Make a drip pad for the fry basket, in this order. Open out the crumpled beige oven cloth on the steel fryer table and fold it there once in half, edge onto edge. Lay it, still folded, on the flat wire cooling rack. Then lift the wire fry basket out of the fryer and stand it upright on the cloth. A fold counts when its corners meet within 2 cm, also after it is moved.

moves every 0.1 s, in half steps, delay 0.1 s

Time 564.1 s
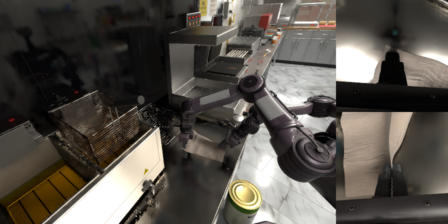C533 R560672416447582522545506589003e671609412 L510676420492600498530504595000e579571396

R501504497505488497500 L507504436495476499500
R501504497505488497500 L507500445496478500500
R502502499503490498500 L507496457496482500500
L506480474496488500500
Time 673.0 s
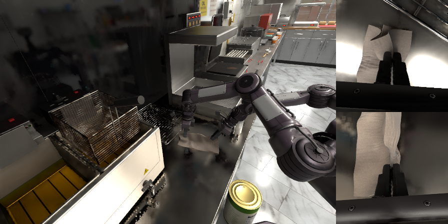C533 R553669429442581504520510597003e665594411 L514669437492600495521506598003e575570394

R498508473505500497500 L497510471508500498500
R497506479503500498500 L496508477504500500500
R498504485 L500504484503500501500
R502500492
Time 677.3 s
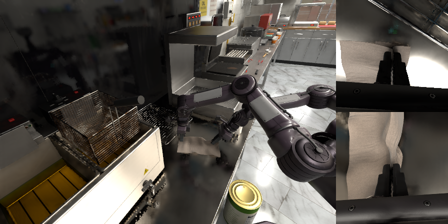C533 R552671424443582508521505598003e664595411 L508673434494600501521500598003e571571394

R501486497 L502484496499500503500
R501476497499500503500 L501472497
R502468499 L501462497498500501500
R502462499499500503500 L501458497497500502500
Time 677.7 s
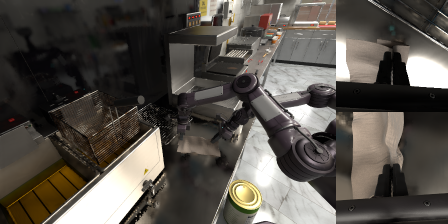C533 R551668424442581507521506598003e665593411 L507669434492600501521501598003e572569394

R501460497499500503500 L501456497497500502500
R498456497499500505500 L500454496495500503500
R498456492 L496452493496500505500
R496452489496502505500 L496450489496502505500
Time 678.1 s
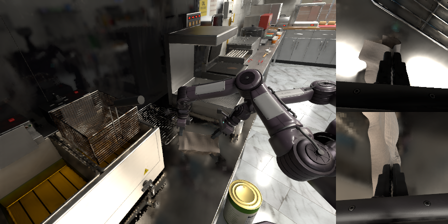C533 R551659423440580506520507598003e666590412 L507659433490600498521504598003e573565393

R492450486494502506500 L493448483493502504500
R491448484494500506500 L493446483491500505500
R493448483494500506500 L492446482492500507500
R491450480494500506500 L489448481492500507500
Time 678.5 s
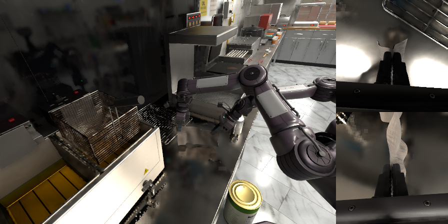C533 R549648421437578504521512597003e667586412 L505648430487599493521510597003e575560391

R489456476492500507500 L489452476490500506500
R485462470491500508500 L484460468486500508500
R483470466489502509500 L483470463486502508500
R486482471490502506500 L486480469488502507500
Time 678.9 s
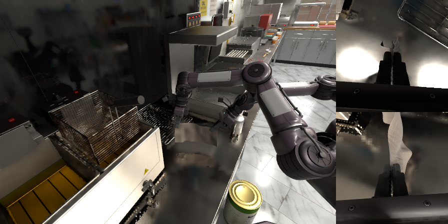C533 R545639415433574499520519596003e667584412 L501639425481597485521519596003e576557389

R490488478493500504500 L492486479491500505500
L496492489
R501498495499500503500
hold
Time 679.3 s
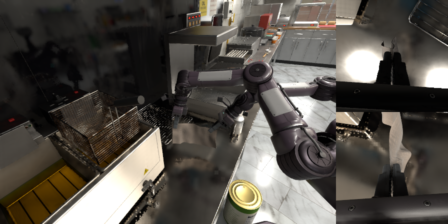C533 R543638412431572496520524595003e666585411 L499637421479596480520524595003e577557390

hold
hold
hold
hold
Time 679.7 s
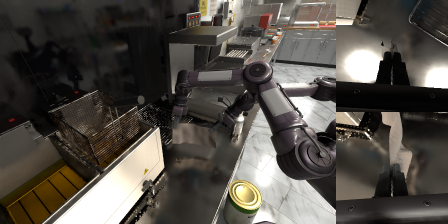C533 R543638412431572496520524595003e667586411 L499637422479596480520524595003e577557390

hold
hold
hold
hold
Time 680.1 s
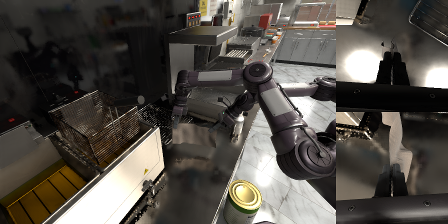C533 R543638412431572496520524595003e667586411 L499637422479596480520524595003e577557390

hold
L503498498
hold
hold
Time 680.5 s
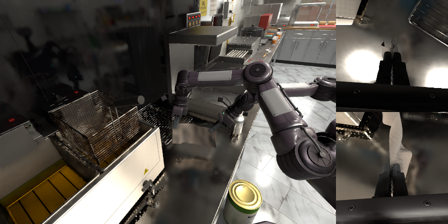C533 R543638412431572496520524595003e667585411 L499637422479596480520524595003e577557390

hold
hold
hold
hold
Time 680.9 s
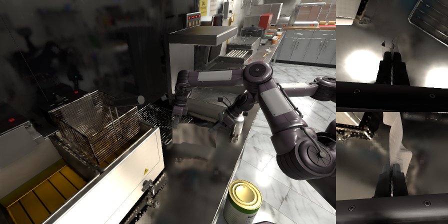C533 R543638412431572496520524595003e667585411 L499637422479596480520524595003e577557390

hold
hold
hold
hold
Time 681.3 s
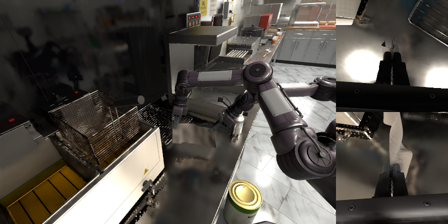C533 R543638412431572496520524595003e667585411 L499637422479596480520524595003e577557390

hold
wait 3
R503504501498500501500 L504504500498500501500
R505512504496500500500 L505512504495500503500
R507524512494500501500 L506524510492500502500
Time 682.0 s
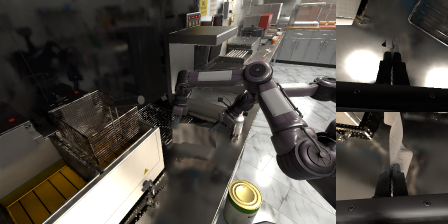C533 R543638412431572496520525595003e667586412 L499637422478596480520524595003e577558390

R510532517490500503500 L506534515490500503500
R509538520489500502500 L507538519490500503500
R509536523491500501500 L509538523492500502500
R510536525494500501500 L510536525494500501500
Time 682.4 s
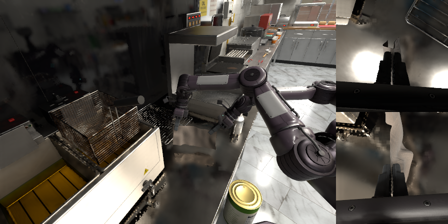C533 R544645416430571491520531593003e668591412 L500644425476593473520532593003e575563392

R512534528 L509534527
R514534531 L511530531
R512532532 L512530532503500501500
R512532532504500500500 L512532532504500500500
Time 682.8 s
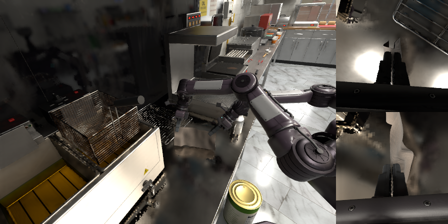C533 R546653422430570489520534592003e669595413 L501652432476592470519534592003e570569393

R510530533509500499500 L512532532508500498500
R510528533511500498500 L512528532511500498500
R510524529511500498500 L512524528512502497500
R510518522508500498500 L509518520511502498500
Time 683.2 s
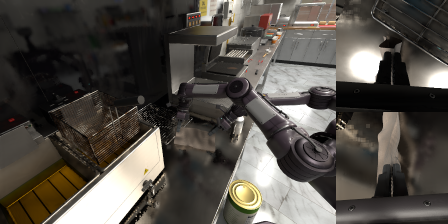C533 R548660430430571493520529594003e668597412 L503660440477594475520529594003e566574394

R508512514506500499500 L507510512506500499500
R506504506 L506504506
hold
hold
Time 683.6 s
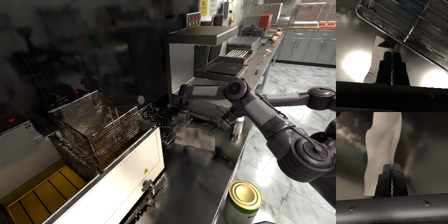C533 R549664434431572496520525595003e668598412 L504663444478596480520525595003e565575394

hold
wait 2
L504496495
hold
L504498495
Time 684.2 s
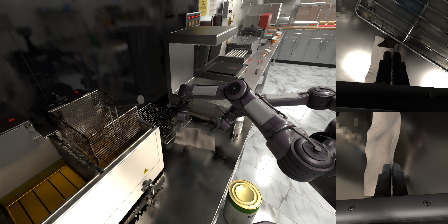C533 R549664434431572496520525595003e668598412 L504663444478596480520524595003e565575394

hold
hold
R499492491 L501492490
R497484483498500501500 L499484482498500501500
R493474472496500500500 L495472471497500502500
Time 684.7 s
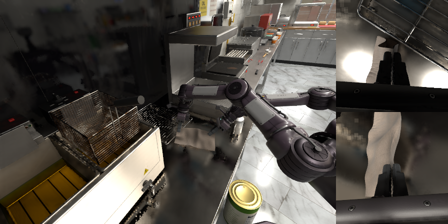C533 R548663433431572496520525595003e668598412 L504662443478595480520525595003e566575394

R491466464494500501500 L491466461492500502500
R487462457492500502500 L488462456489500502500
R482464457490500503500 L485464453489500502500
R476466454488500503500 L477466453488500503500
